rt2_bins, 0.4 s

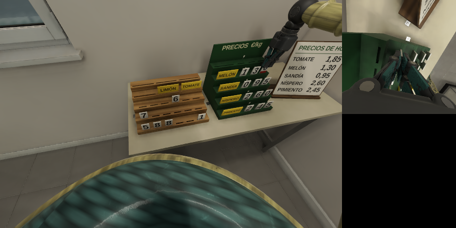R 893 -286 214, -1 0 -100, -87 -50 1, 4. Base. Head 18 53. Camera 121 22 602, 57 19 -80, 31 -95 0

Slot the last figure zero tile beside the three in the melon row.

0 128 127 119 128 128 128 255 128 128 128 128 128
